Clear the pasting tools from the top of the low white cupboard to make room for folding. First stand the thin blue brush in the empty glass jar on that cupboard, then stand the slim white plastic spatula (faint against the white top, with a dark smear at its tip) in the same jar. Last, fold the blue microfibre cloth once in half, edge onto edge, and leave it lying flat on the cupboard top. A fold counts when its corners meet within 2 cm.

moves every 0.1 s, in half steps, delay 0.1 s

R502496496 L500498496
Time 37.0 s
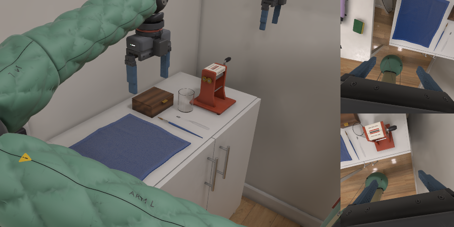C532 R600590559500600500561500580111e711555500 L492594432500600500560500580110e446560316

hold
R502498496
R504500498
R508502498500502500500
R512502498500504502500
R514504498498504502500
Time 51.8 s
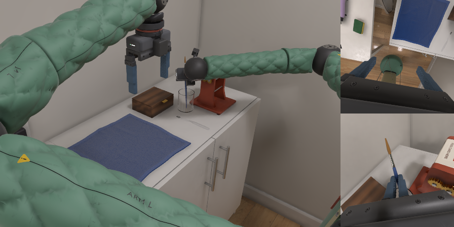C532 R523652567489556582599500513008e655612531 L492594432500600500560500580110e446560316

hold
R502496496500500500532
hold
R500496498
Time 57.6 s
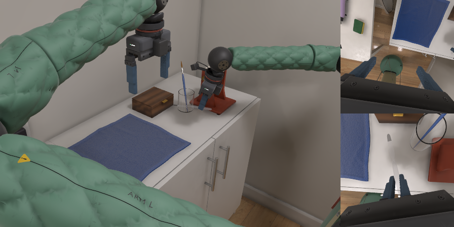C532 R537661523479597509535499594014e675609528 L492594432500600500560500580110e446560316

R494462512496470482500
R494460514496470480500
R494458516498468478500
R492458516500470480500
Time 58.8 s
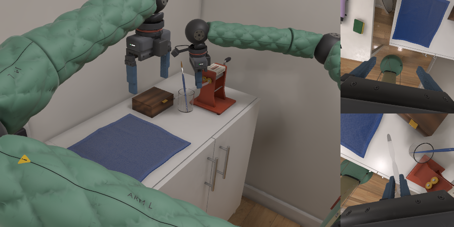C532 R534643531510600501486500599014e655601531 L492594432500600500560500580110e446560316

R496486508504488490500
R494478514506480482500
R492474520508476478500e442478501
R490472522508474476500e440454497
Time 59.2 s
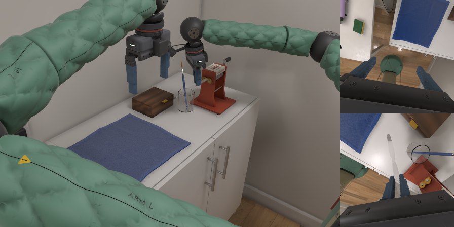C532 R533641534518598505476500597014e650599531 L492594432500600500560500580110e446560316

R492472524510472474500e442436493
R492472524512472474500e442430489
R490472526512472476500e444426485
R490476526514472476500e444424481
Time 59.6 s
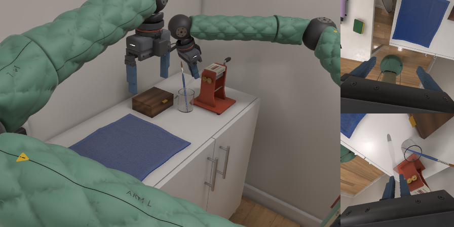C532 R531636540534592517457500590014e641587530 L492594432500600500560500580110e446559316

R490476526516474478500e444424477
R491476528516474478500e444432477
R491478528518474478500e448454481
R491480528520474478500
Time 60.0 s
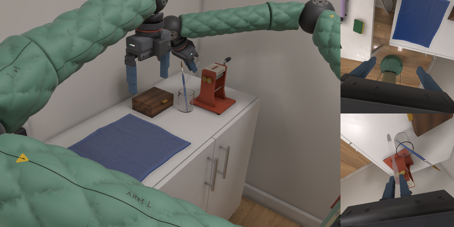C532 R529631546544583534440500580014e632570525 L492594432500600500560500580110e446559316

R488484526520474478500
R486484526522474480500
R486488526522474482500
R486492526522476482500
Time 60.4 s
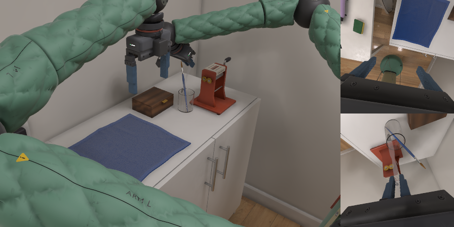C532 R526629553548569554426499567014e625564522 L492594432500600500560500580110e446559316

R486498526524476482500
R488522518520480486500e460506495
R490546512516484490500e456514497
R494562504508492494500e466538507
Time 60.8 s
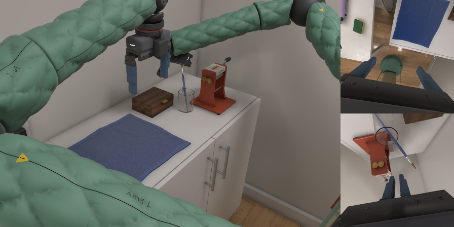C532 R524632558546554571416500554014e621563521 L492594432500600500560500580110e446559316

R498566496e472554513
R502562494
R502556492
R500542492
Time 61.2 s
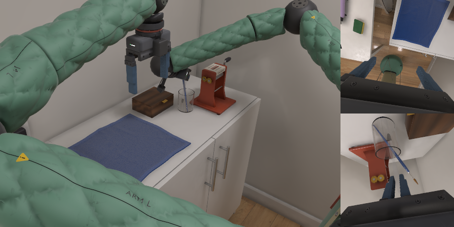C532 R523646558545552573415500552014e617570523 L492594432500600500560500580110e446559317

R500526494
R500512496
hold
hold
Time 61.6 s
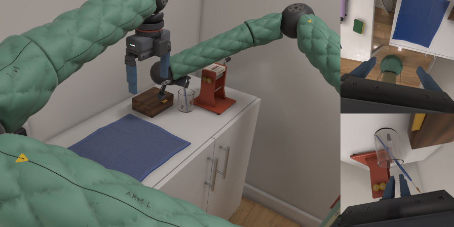C532 R523652558545552573415500552014e616574524 L492594432500600500560500580110e446559316

R502496498502500500515 L500504498502500502460
R500494494 L498510498502500502460
R490486480 L496516496502500502460
R481474462498500502500e468494491 L494520496504500504460
R477466440494508508500e466494491 L492526496504500506460
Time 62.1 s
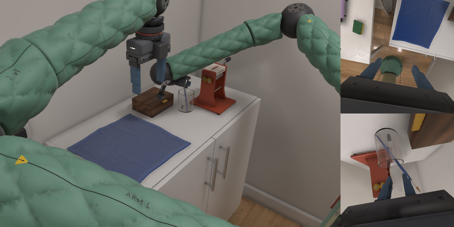C532 R522651556545551573415500552029e615573523 L492596432499600501560500580072e446560316

R479466426490518514500e468502493 L492530496504500506475
R489478430488526518500e474512496 L492536496506500506500
R497488440486528520500e480500494 L490540498506500506500
R501494448486528522500e486486492 L488540500506500508500
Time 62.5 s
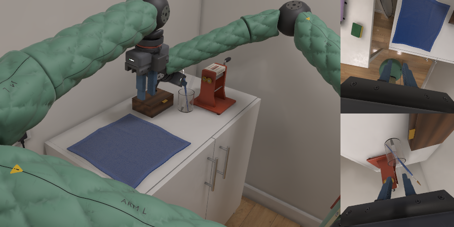C532 R518646543547560565421496562029e612572522 L490604432495600504560500580028e444563314

R503494450486528522500e492498498 L490540498506500508500
R505498454486530522500e502518506 L490542496506500508500
R503500458486528522500e504524508 L488540496506502508500
R505502458486528522500e506522508 L488542498506502508500
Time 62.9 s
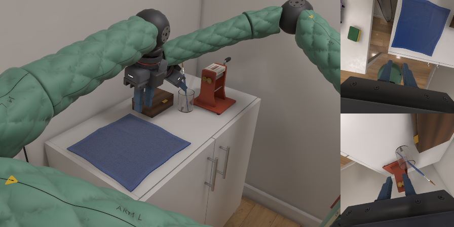C532 R518645533548573548437491577029e614570522 L487613432489599508560500580028e443567313

R505500458486528522500 L490540498506500508500
R505502460486528522500 L490540498506500508500
R503502460486528522500 L490540498506500508500
R503504458488528524500 L490540496506500508500e494524500
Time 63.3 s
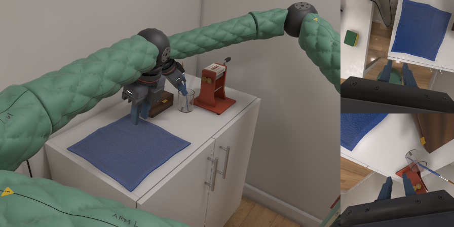C532 R519646524543585530456490589029e619574524 L484622433483598513561500579028e441571311

R503506458490528524500 L488542496506500506500e494524498
R503506460492528524500 L490540496506500506500
R501506460492530526500 L490542496506500508500
R501510460494528526500 L490540498506500508500
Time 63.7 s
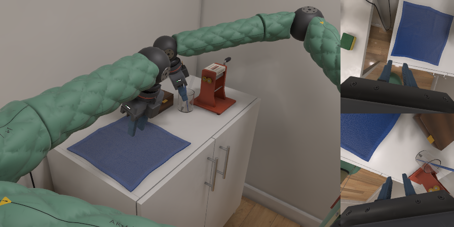C532 R520648516532593516477491597029e626577526 L482632432478596517561500579028e440575309

R501510460496528524500e522514506 L490540498504500506500
R501512460496528524500e524526508 L492542498504500506500
R501512462498528526500e528538509 L492542498504500506500
R501516464500528526500e524534508 L494540498504500504500
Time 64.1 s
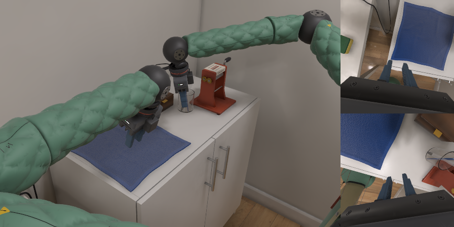C532 R520651508516598508500492600029e635581528 L480641433473594520561500579028e439580309

R501516464500528526500e524524506 L494542496504502504500
R501516464502528526500 L494542496504502504500
R501518464504528526500 L496542496504500504500
R501518466506528524500 L496540498e496526508
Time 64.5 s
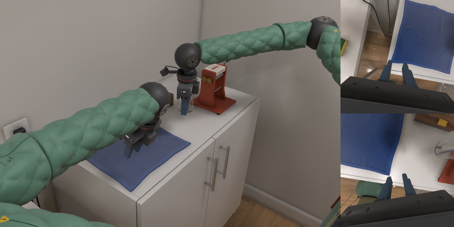C532 R520655501499600507522493597029e643586529 L479651433471593523561500579028e438585308

R501520468506528524500 L498536498502500502500e498520510
R501520466506528526500 L498530498
R503520466506528526500 L500528496
R501518468506526524500 L500522498
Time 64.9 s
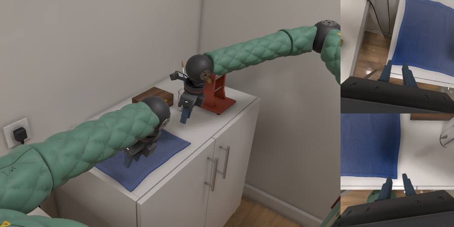C532 R520660494483597514543495590029e647590530 L478659433469592524561500579028e437589309

R501516472506524522500 L502518498
R502512478504518516500 L500514498
R502508484502512512500e492506500 L500508498
R500502490502508506500 L500504498
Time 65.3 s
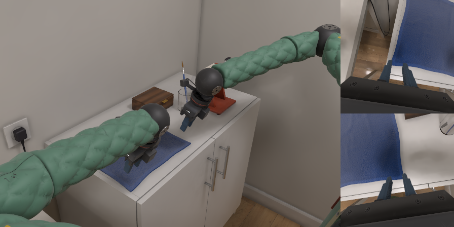C532 R521664489471593522559499581029e649593530 L478664433469592524561500579028e437592309

hold
R500496496500500500500
hold
hold
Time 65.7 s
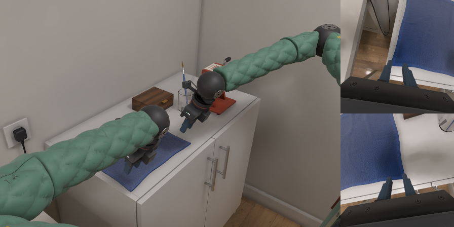C532 R520665488469592524561500579029e649593530 L478665433469592524561500579028e437592310

R502496498
L502494496
R502498500 L502494494
hold
hold
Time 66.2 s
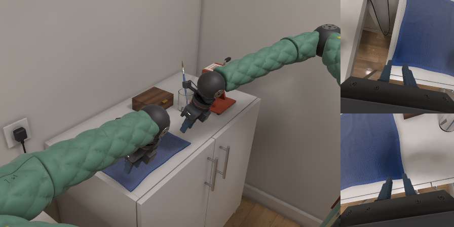C532 R521665488469592523561500579029e649593530 L478664432469592524561500579028e437592309

hold
R500504498504500504500 L500506498504500506500
R500514496510500510500 L500516498508500512500
R502528496514500518500 L502528500514500518500e498520510
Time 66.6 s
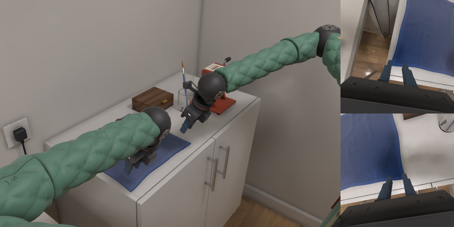C532 R521666488467591525561500579029e649593530 L478666432467591526561500579028e437592309

R502536496518500524500 L502538500518500522500e500526516
R502544496518500526500 L504546500518500524500
R500548494516500524500 L504550498516500522500
R500540496512500514500 L502540498512500514500
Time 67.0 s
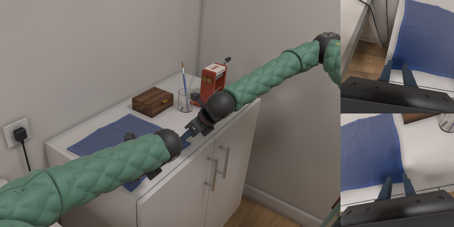C532 R521674488453581536561500579029e652600531 L478675433453581536561500579028e436597311

R502530496506500506500 L500530496506500508500
R500518496e490508502 L500520496
R500510496 L500510498
R500502498
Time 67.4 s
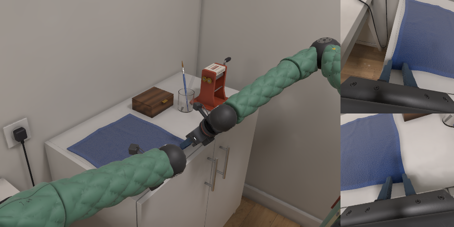C532 R521681488449577539561500579029e651605531 L478681433449577539561500579028e436604313

hold
R502500498500500500500
hold
R500502498500500500496 L502500498500500500496
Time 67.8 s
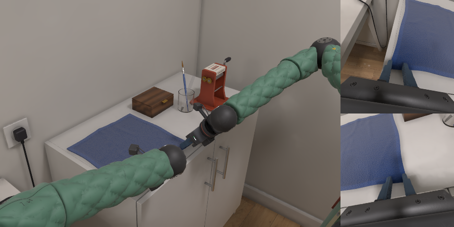C532 R521681488449576539561500579029e651605531 L478681433449576539561500579028e436604313

R498502494 L504502500
R498500492 L504502504
R496502492500500498496 L504502506500500498496
R494502490 L506502506
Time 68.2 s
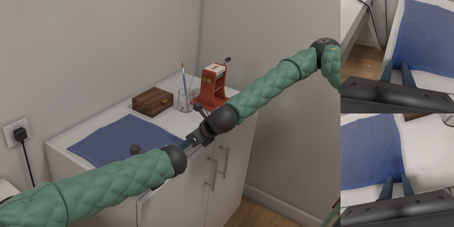C532 R520681487449576540561500579021e651606531 L479681433449576539561500579020e436604314

R494502490500500498496 L506502506500500500496
R496502492 L506502504
R498502494498500500496 L504502502500500498496
hold
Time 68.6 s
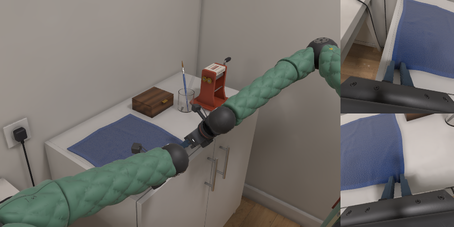C532 R519681486449576540561500579013e648606531 L480681435449576539561500579012e436605316

R500500496500500500497 L502504498500500500497
hold
R500502498498500498497 L502502498498502498497
hold
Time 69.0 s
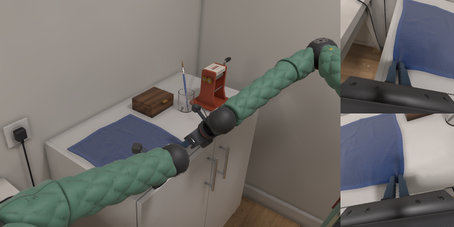C532 R519681485449576540561500579005e648606531 L480681435448576540561500579004e436605316

R500500498500500500497
R500500498500500500500 L500502498500500500500
L500502498500500500497
hold
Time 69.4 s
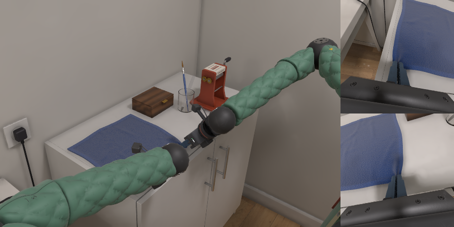C532 R519681485449576539561500579003e648606531 L480681435449576540561500579003e436605316

R500498500 L500500498
R496480504498500496505 L494482502498500496505
R492456512496500494500 L488460508496500494500
R482426522494500492500 L478432516494500492505e502458496
R475412532494500490505e492450496 L470414523494500492500e504446500
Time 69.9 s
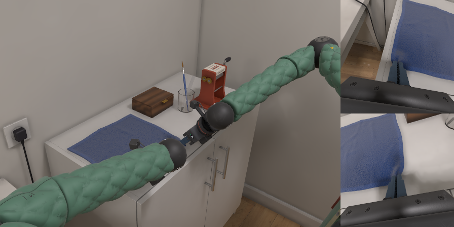C532 R518677487450578538561500579004e649604531 L479678436451578538561500579003e436603315

R461406543492500488500e478446496 L457406531492500490500e506444498
R449414547492500488500e462454495 L447414539492500488500
R435430551492502488500e450464497 L437430547492500488500
R427442555492502488500e436470495 L431440553492500488500
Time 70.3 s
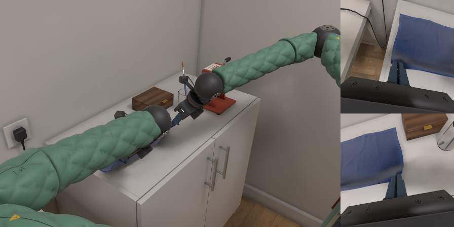C532 R510659496457584533561500579004e647593530 L470660443457584534561500579004e437591314

R421458561492500488500e430480495 L425452557492500488500
R419472564492500488500e422488493 L423468557492500488500
R419500562492500488500e416502494 L423498557490500488500
R423528557492500490500e410516492 L427526555490500488500
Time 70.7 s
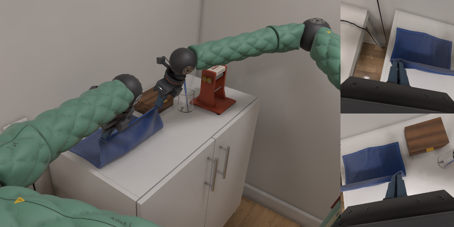C532 R493650509465590527561500579004e634587529 L454650455465589528561500579003e439586319

R431548551494500492500e416526492 L433548547494500490500
R441556545496500494500e422536491 L445560539496500494500
R453556535498500496500e432536491 L457558531498500498500
R461554531e440534491 L464554527498500498500
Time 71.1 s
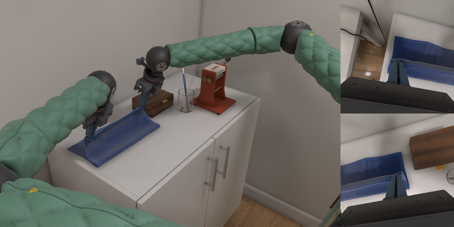C532 R478659521472593521561500579004e618590528 L439660467472594522561500579003e440592329

R468548523500500498500 L470546521
R474542516 L476540516
R482532512 L482530510
R488520508 L488522506
